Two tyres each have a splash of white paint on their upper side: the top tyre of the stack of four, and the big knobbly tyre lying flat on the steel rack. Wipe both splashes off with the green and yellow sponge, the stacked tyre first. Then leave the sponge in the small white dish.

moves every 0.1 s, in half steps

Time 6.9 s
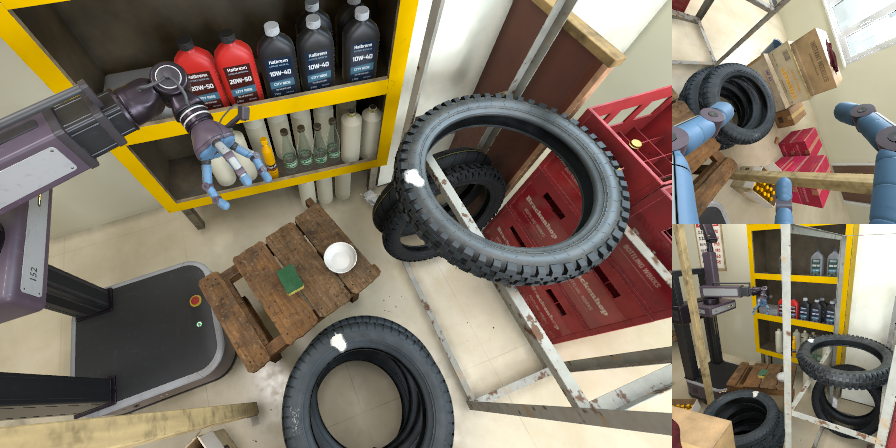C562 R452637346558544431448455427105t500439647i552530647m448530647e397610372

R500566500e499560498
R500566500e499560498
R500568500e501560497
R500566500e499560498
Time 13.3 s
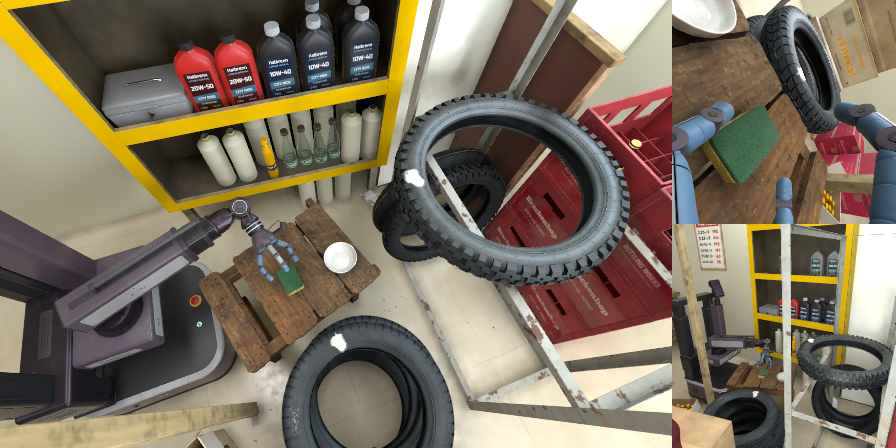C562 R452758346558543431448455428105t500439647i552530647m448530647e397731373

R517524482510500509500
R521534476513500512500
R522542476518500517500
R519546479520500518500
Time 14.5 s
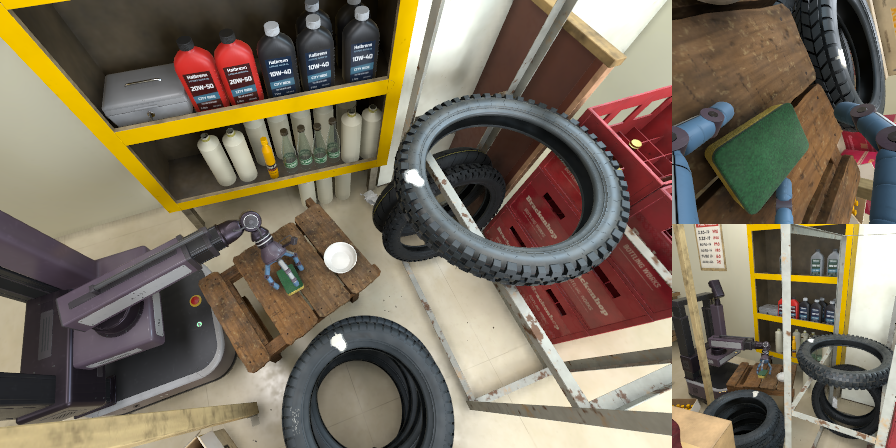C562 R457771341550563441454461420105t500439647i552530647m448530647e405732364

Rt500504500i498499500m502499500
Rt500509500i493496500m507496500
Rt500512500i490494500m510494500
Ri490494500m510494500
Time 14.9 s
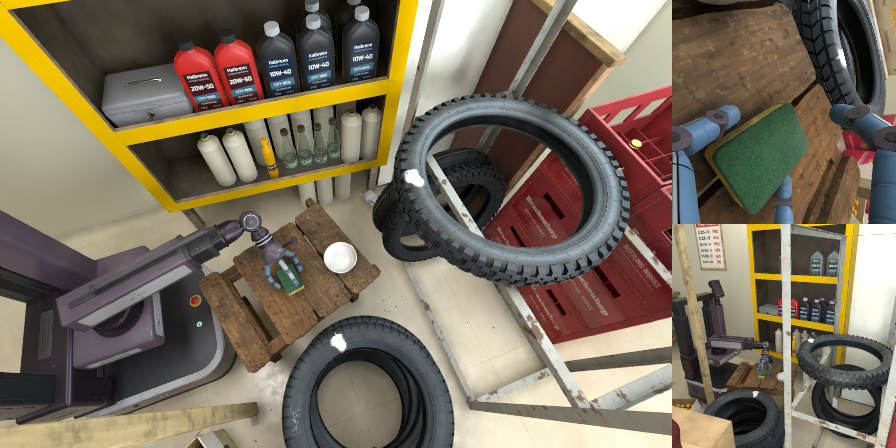C562 R457771341550563441454461420091t500447647i547527647m453527647e405732364

Rt500505500i490494500m510494500
Rt500503500i490494500m510494500
Rt500505500i490494500m510494500
Rt500511500i496498500m505498500
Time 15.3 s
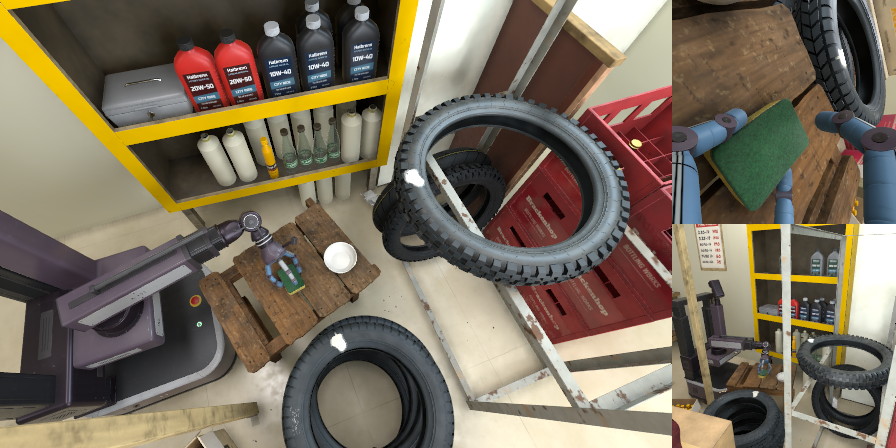C562 R457771341550563441454461420070t500453647i535520647m464521647e405732364

Rt500511500i496498500m505497500
Rt500505499i493496498m508495498
Rt500510497i484491495m517489495
Rt500515496i479488493m522485492
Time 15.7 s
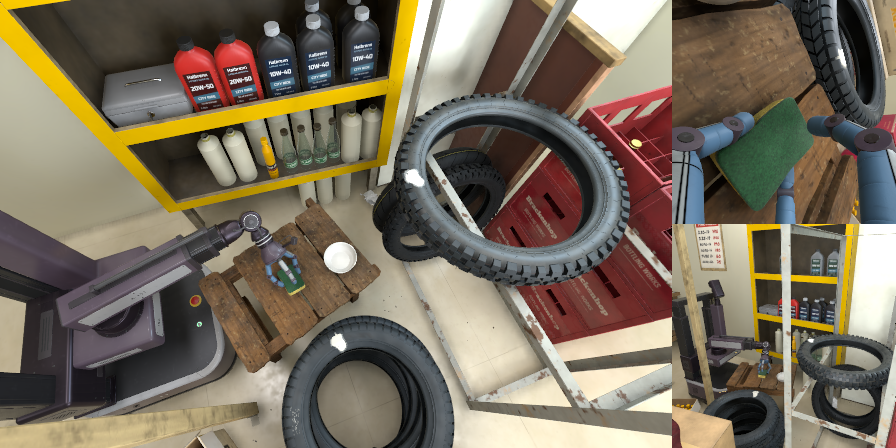C562 R457771341550563441454461420054t500460646i526515645m471520646e405732364

R500498500t500515496
R503492497497500499500i493496498m511490496
R507486491494500496500t500507499i500500502m505493499
R513472484487500490500t500504500i504502503m501495500
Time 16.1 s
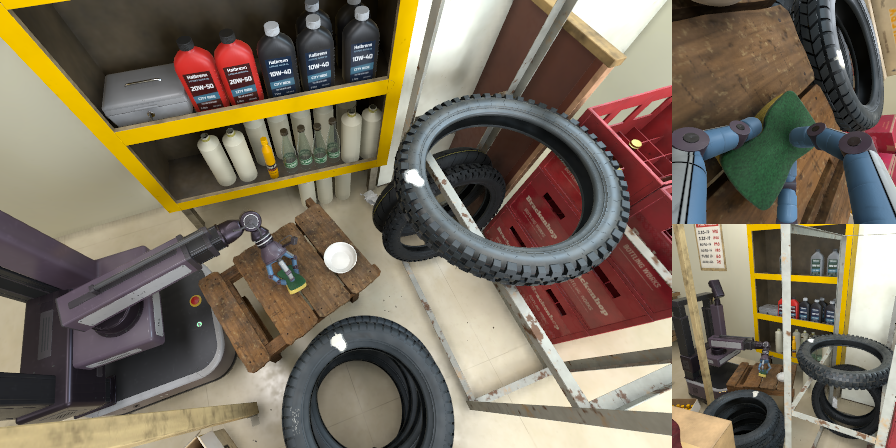C562 R457770341550562440454461421031t500468645i513507641m482515644e405731364

R519460477482500483500t500502501i505503504m500495501
R521450476476500479500m500495500
R521446476476500479500t500503500i504502502m500495500
R516452481480500482500m500495499
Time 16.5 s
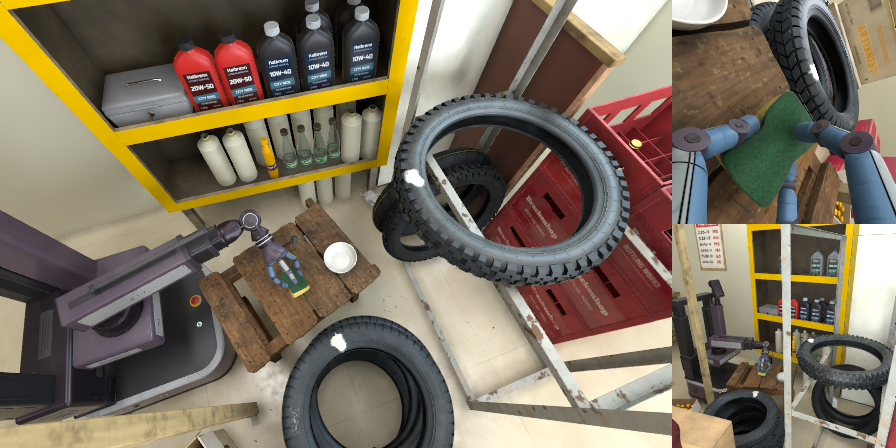C562 R460762337555550434450457425039t500465647i518510645m478517646e405732364

R511464485486500486500i502502501m500495500
R507478491t500503499i502501500
Ri502501500
R502496499497500499500i502501501m502495499
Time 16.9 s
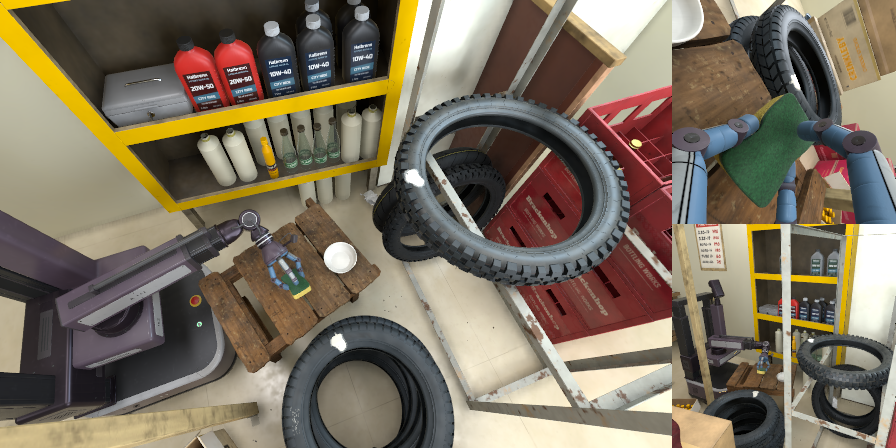C562 R462758335558543431447455428044t500464647i520512645m475518648e405731364

hold
hold
hold
R510500494500496500500
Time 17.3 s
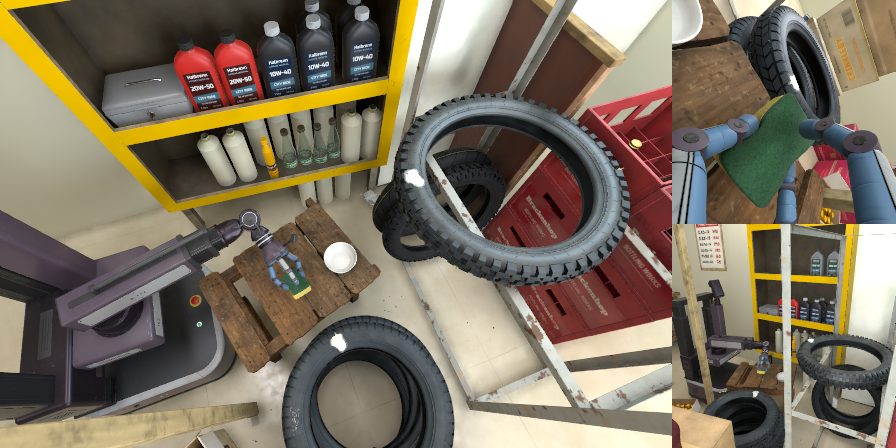C562 R462757335558543431447455428046t500464647i522512646m475518648e405731364

R523500486500492500500
R545500473500486500500
R565502458500478500500
R587502443500470500500
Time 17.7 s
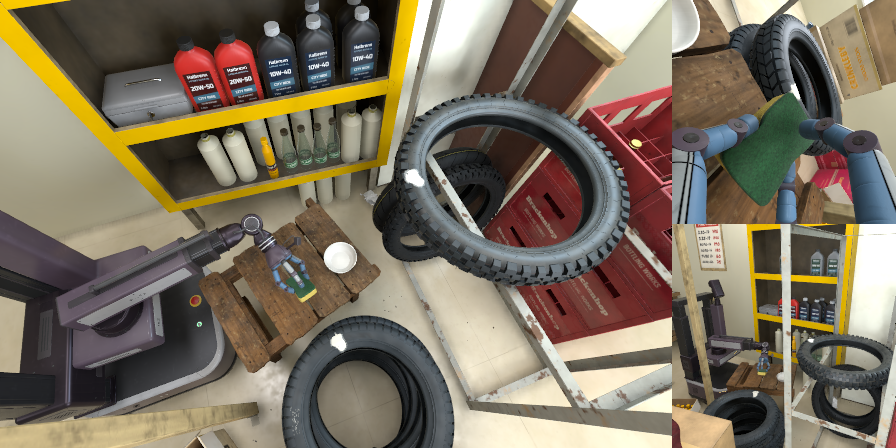C562 R468757331562543434452455425046t500464647i522512647m475518648e408731359

R598502429500462500500
R602502421502456499500
R599502416502454499500
R588502414502452499500
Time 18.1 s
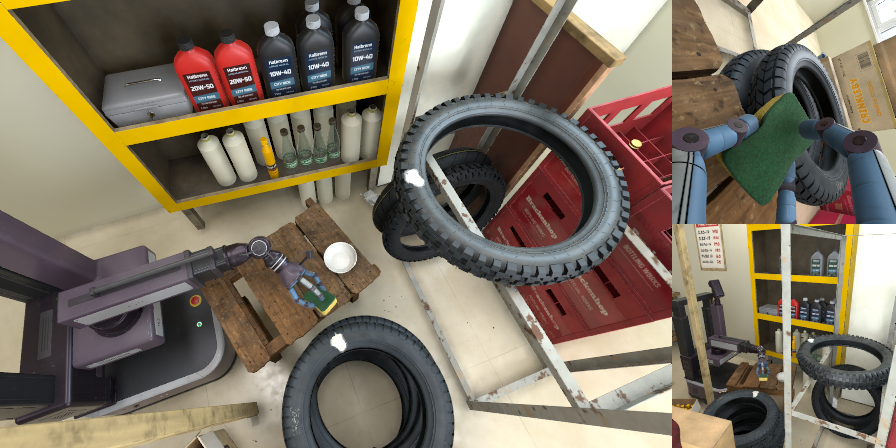C562 R484758320575544450470455416046t500464647i522512647m475518648e415731342

R576502412502452499500
R561500412502450499500
R547500414502452499500
R530498421499454498500
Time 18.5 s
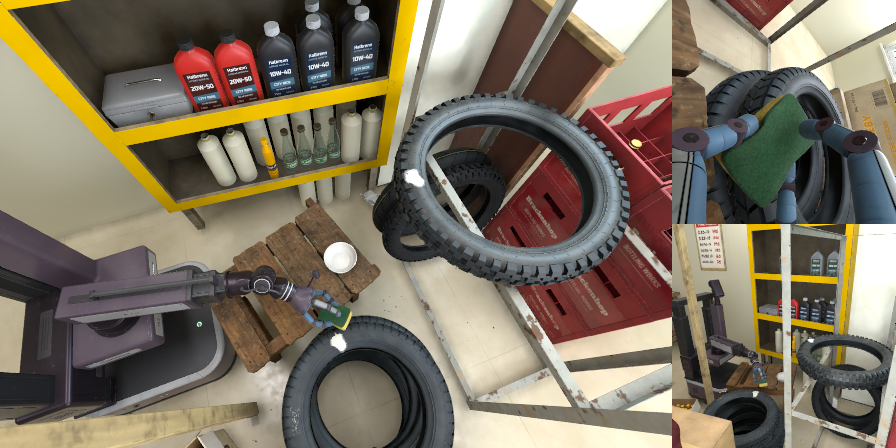C562 R495759308584545470491456410046t500464647i522512647m475518648e419731320

R518498428499458498500
R507498432499462498500
R498500438500464500500
R491500447500468500500
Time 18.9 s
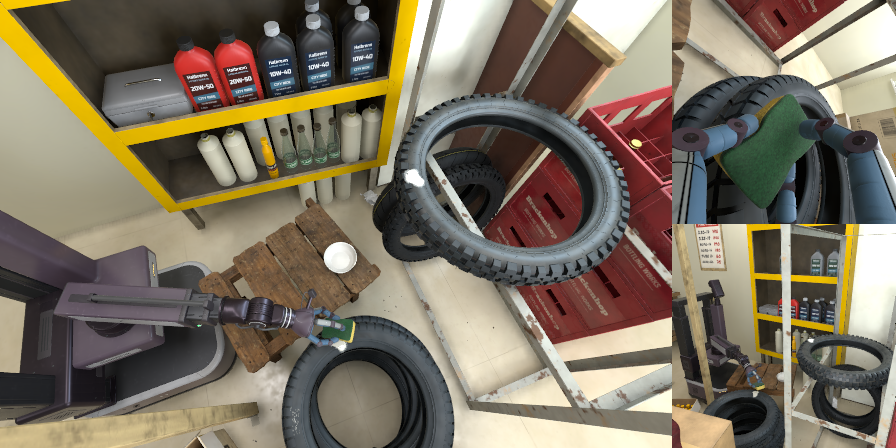C562 R498759296589544492514457411046t500464647i522512647m475518648e418731302

R490500461500476500500
R492498475500484500500
hold
R498500496500496500500
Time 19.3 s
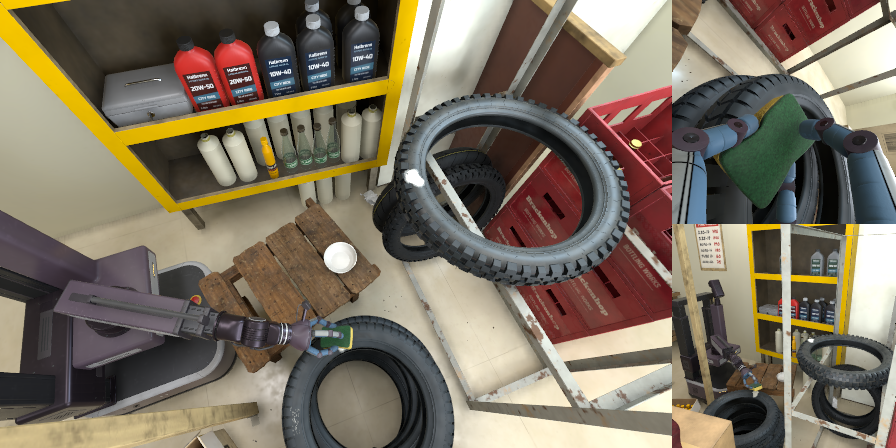C562 R497758291590544502523457413046t500464647i522512647m475518648e417731293

hold
hold
hold
R502508499502500506500
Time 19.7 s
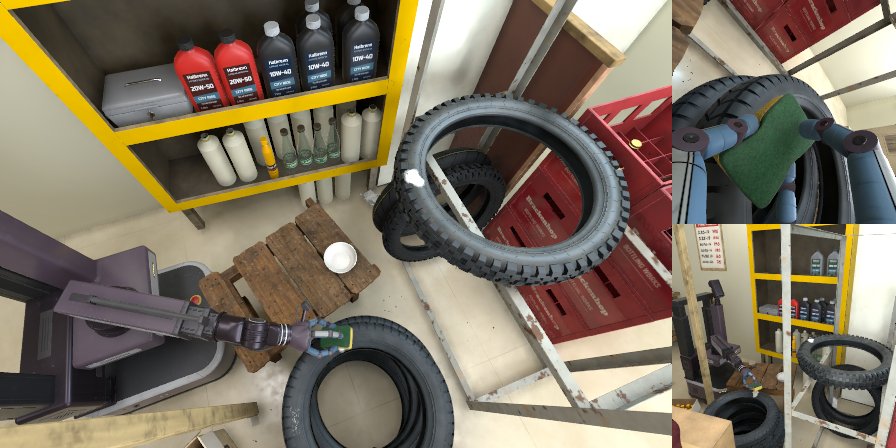C562 R497759290590544503524457413046t500464647i522512647m475518648e417731293

R504518498505498511500
R506530498507498517500
R506534498508498520500
R501532497505500517500
